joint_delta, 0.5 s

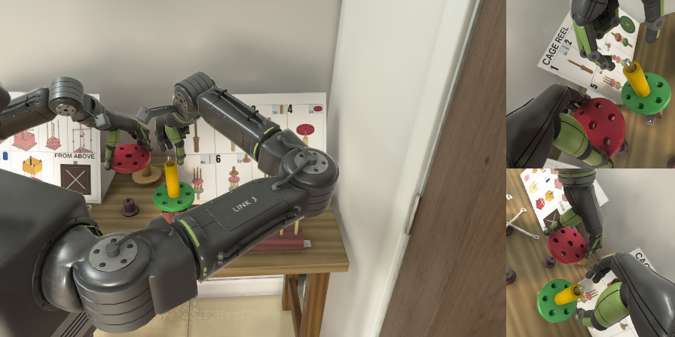R joints 90 33 -81 101 84 -62 12, 490 -16 243, 1 1 -100, 54 84 1, 52, tips 15 13 124, 23 81 125, 6 81 125, -10 40 66, -21 39 60. L joints 65 40 -58 116 53 -84 42, 488 111 200, 1 0 -100, -93 38 -1, 96, tips 16 12 123, 21 -103 125, 4 -101 126, -13 -96 122, -28 -96 107. Torso joints 370. Base. Camera -232 -503 836, 74 30 -60, 38 -93 1

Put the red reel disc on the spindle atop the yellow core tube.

R452601535514599491291499t500500500i500500500m500500500r500500500l500500500 L572421505469544445497488t502446501i499527504m500516500r501506501l500500500 B500500500
